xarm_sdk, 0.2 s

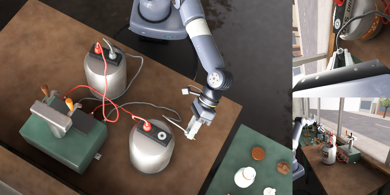R 741 212 274, 68 -30 -67, -74 -21 -64, 22. Camera 1224 89 1590, -41 -3 -91, -15 99 3
arm.set_servo_cartesian([740.9, 212.3, 273.6, -136.3, -21.4, -93.0])
arm.set_gripper_position(172)

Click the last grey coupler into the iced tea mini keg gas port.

arm.set_servo_cartesian([743.5, 196.1, 297.4, -134.9, -33.8, -88.1])
arm.set_gripper_position(2)
